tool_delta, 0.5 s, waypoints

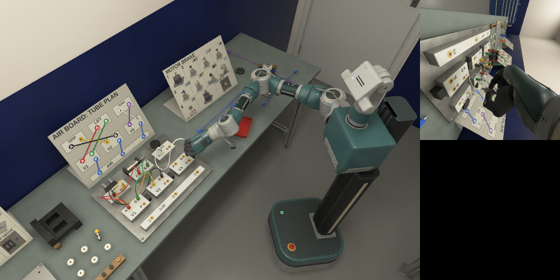R -103 1128 843, -72 57 39, -48 0 -88, 2, tips 18 33 107, 19 56 108, 7 44 63, -10 42 56, -22 41 51. Base. Camera 2100, 0 79 62, 100 0 0

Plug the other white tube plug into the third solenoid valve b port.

R526483568498500498498t501517490i503485490m500500500r500500500l501499501 B500500500
